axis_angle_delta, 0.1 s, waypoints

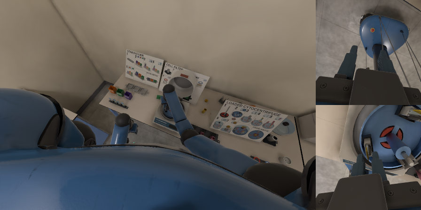R 507 28 178, 0 0 -100, 33 -94 0, 17. L 236 223 221, 0 0 -100, 6 -100 0, 44. Base. Camera 94 14 954, 46 10 -88, 20 -98 0

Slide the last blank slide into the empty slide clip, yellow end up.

right position: -3.0 -2.3 2.2; rotation: 0.00 0.00 1.00 4.5; gripper: 2.6
left position: 0.0 0.0 0.0; rotation: -0.03 -0.88 -0.47 0.8
base: 0.0 0.0 0.0
